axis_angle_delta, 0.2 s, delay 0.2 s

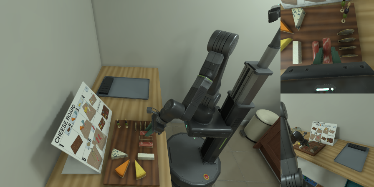R 471 255 83, 51 -1 -86, 0 -100 1, 23. Base. Camera 516 774 782, 0 -78 -63, -100 -2 2

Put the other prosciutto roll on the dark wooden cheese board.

position: 0.0 0.0 -0.3; rotation: 0.93 0.37 -0.05 0.2; gripper: 2.0
base: 0.0 0.0 0.0
